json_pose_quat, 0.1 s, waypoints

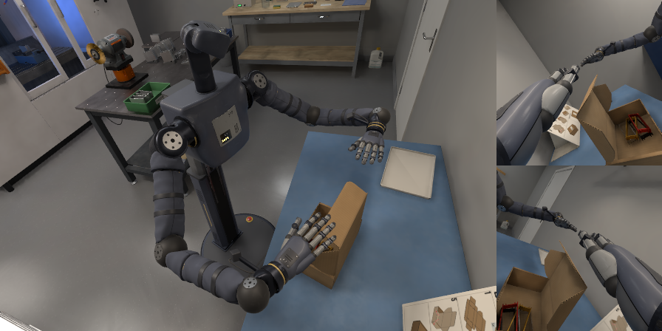R 564 -199 1104, 4 66 -75, 18 73 66, 30, tips 56 103 74, 27 143 97, 4 153 102, -18 145 97, -40 122 85. L 559 184 1103, 6 -66 -75, -19 73 -65, 28, tips 55 -104 74, 27 -143 97, 4 -151 105, -17 -145 98, -39 -123 85. Base. Camera 748 -549 1783, -52 52 -67, 77 62 -12
{"right": {"position": [0.564, -0.199, 1.104], "rotation": [0.012, -0.093, -0.931, -0.354], "gripper": 0.030, "thumb": [0.056, 0.103, 0.074], "index": [0.027, 0.143, 0.097], "middle": [0.004, 0.153, 0.102], "ring": [-0.018, 0.145, 0.097], "little": [-0.040, 0.122, 0.085]}, "left": {"position": [0.559, 0.184, 1.103], "rotation": [0.008, 0.101, -0.930, 0.352], "gripper": 0.028, "thumb": [0.055, -0.104, 0.074], "index": [0.027, -0.143, 0.097], "middle": [0.004, -0.151, 0.105], "ring": [-0.017, -0.145, 0.098], "little": [-0.039, -0.123, 0.085]}, "base": [0.000, 0.000, 0.000]}

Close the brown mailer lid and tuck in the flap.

{"right": {"position": [0.565, -0.199, 1.104], "rotation": [0.012, -0.093, -0.931, -0.352], "gripper": 0.028, "thumb": [0.056, 0.104, 0.075], "middle": [0.004, 0.153, 0.103], "ring": [-0.019, 0.144, 0.096], "little": [-0.040, 0.123, 0.085]}, "left": {"position": [0.559, 0.184, 1.104], "rotation": [0.010, 0.104, -0.930, 0.352], "gripper": 0.029, "thumb": [0.058, -0.102, 0.075], "index": [0.026, -0.142, 0.098], "middle": [0.004, -0.154, 0.101], "ring": [-0.017, -0.144, 0.099], "little": [-0.040, -0.123, 0.085]}, "base": [0.000, 0.000, -0.001]}
